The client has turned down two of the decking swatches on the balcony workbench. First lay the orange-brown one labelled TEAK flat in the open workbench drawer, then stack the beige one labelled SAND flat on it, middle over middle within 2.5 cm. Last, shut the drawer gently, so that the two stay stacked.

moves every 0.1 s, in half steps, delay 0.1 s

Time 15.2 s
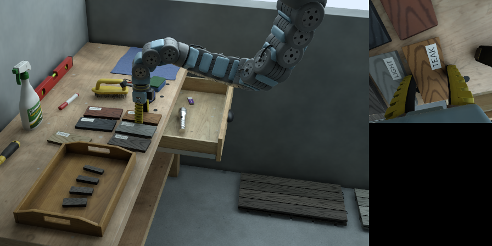C533 R465744627500600499520501598068e521683632

R502504502500500500490
R502504502500500500490
R502500502500500500490
R502482502
R503458503500498502500
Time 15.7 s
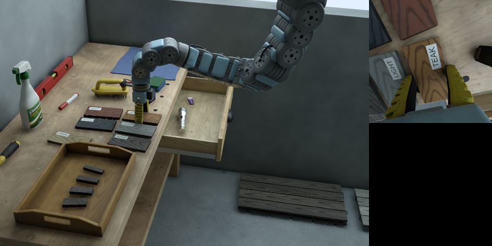C533 R465743627500600500520500598067e521682632

R508440507500484502500
R519440512500470500500
R545464527498466498500
R566486541498464498500
R578500548499464496500
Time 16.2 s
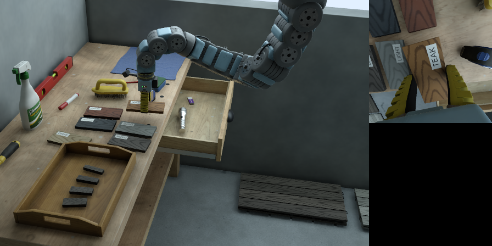C533 R470731630499600501502499600067e526676639

R580502548500464498500
R580502548498464498500
R583502549498462498500
R580502548498464498500
R582504548500464498500e575508535
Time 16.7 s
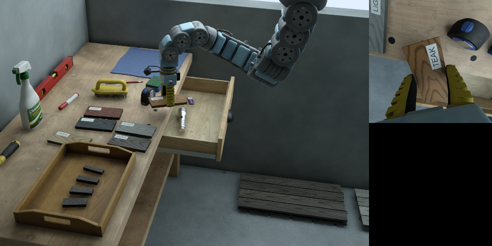C533 R492731644499600500467499595067e548674654

R580510548500464498500e576518528
R573514543498464498500e573518523
R568522540500464498500e567522514
R562526538500464498500e561526507
R554530533500464498500e553532501
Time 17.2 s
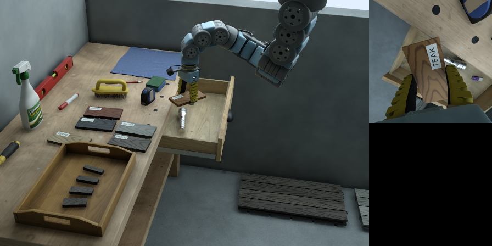C533 R513735656499600500437500578067e569678662

R548536531500464500500e550532495
R542544525502464500500e545536488
R539550520502464500500e540532487
R530554516500464500500e534528486
R522558516500464502500e525536484
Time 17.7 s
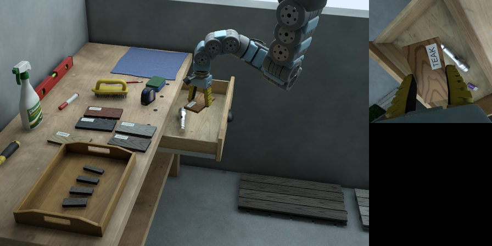C533 R526747663501600500414501551067e582687660

R515566511502464502500e518540480
R513574505502466502500e513548475
R505578505502474502500e507546476
R502580502502482502500
R500566498
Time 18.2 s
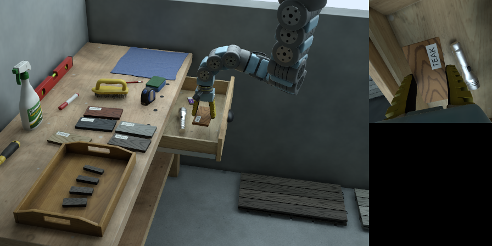C533 R531767666501600499402501522067e586699655

R498544498
R498522500502500502500
R498506500
hold
hold
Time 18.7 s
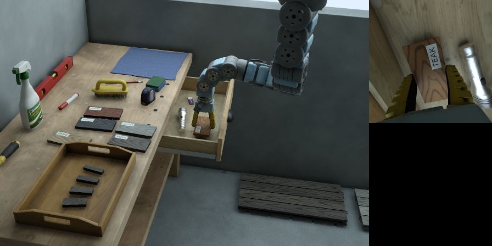C533 R531778666500600500402500518067e585704652

R500510500
R500522500
R500524500
R500520500
R500512500
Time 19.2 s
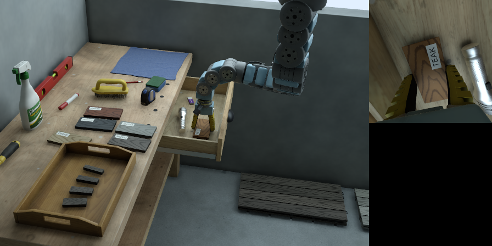C533 R531782666500600500402501518067e585706652

hold
hold
R500502500500500500513
hold
hold
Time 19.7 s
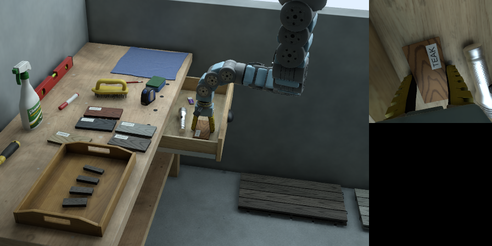C533 R531783666500600500402500518068e585707651

hold
R500500500
hold
R500488500
R500464500
R500436500500502500500
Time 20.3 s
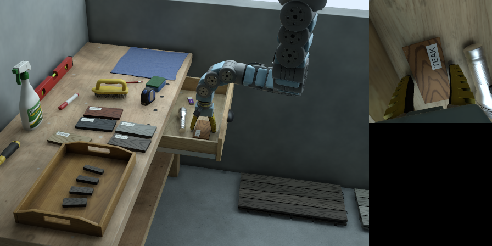C533 R531782666500600500402500518077e585707651

R500414498498506500500
R498402498495512503500
R498396500493520506500
R491394498492526508500e513442532
R486396493492528510500e508438535
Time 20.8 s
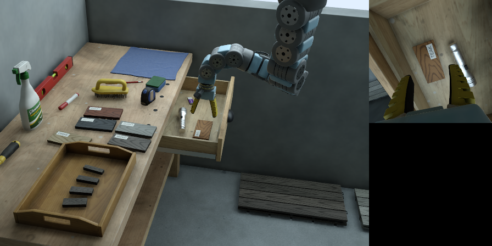C533 R530758666497600499404497527077e588696655

R475400487492530510500e497440533
R462410478490532510500e484448530
R448418468490534510500e471450525
R434430459490534510500e456464516
R424448451490534510500e444480506
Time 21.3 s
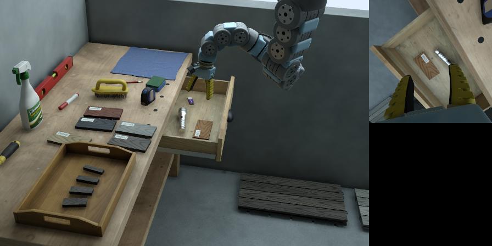C533 R522732661485599496417490555077e587680663

R415462447490532512500e436484498
R410476444492530512500e428494487
R409488442494528510500e423504478
R409496440494526510500e424508472
R407498441494526511500e427506467
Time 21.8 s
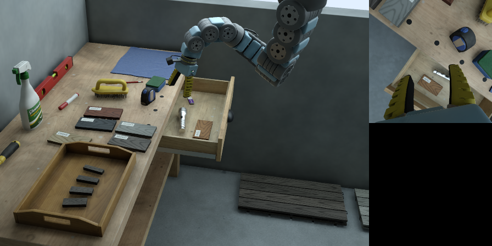C533 R499723647474597495438487577077e569677661

R405498441494526511500
R407498441494526511500
R408498442496526511500
R408500442496526511500
R407498441496526511500
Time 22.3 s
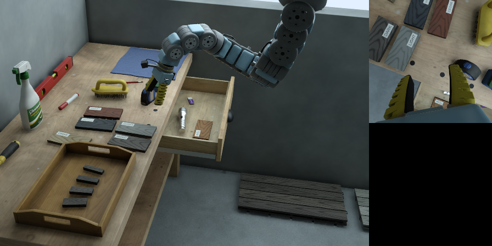C533 R473723631466594497460488591077e547680650

R409498440496526511500
R408496442496526511500
R408496442497526513500
R408496442497526513500
R409498442496526511500
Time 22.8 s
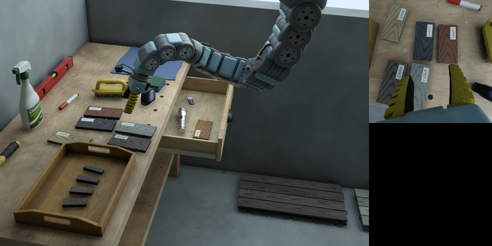C533 R448723615458591502484490598077e526682632

R408498442496528511500
R408496442497528513500
R409494442497526513500
R412498444499526513500
R414496445499524513500e441490388
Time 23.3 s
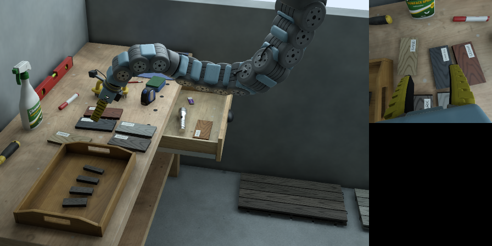C533 R422723600452587509509495599077e507681606

R422498445498524511500e444490394
R428496452498522511500e449482407
R442496461498516509500
R460496474500510508500
R483500487501506504500
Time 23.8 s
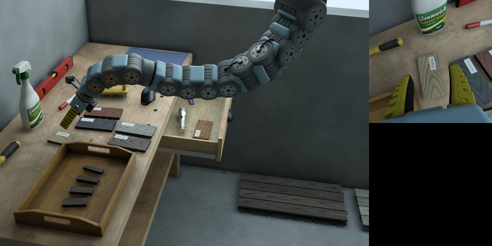C533 R401722586448584516529500596077e492674579

hold
hold
hold
R500500500
hold
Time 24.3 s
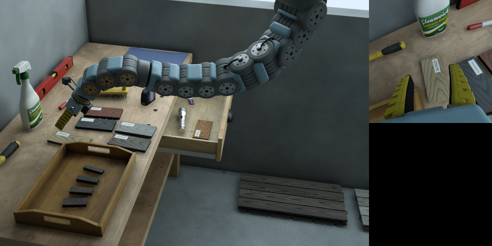C533 R399722584447583518532500595077e491673576

R500514502500498500500
R500536502500494500500
R502556502
R500568502
R500560498
